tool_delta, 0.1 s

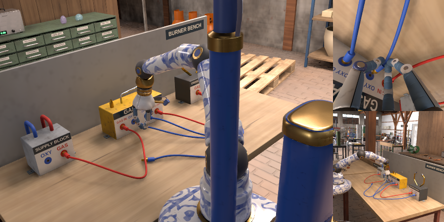R -140 685 1264, -12 99 4, -53 -3 -85, 4, tips 0 -19 148, 5 1 149, -5 2 149. Base. Camera 743, -3 44 90, 100 6 0

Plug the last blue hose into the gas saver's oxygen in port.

R500500500500500500498t500508496i488495493m512494493 B500500500
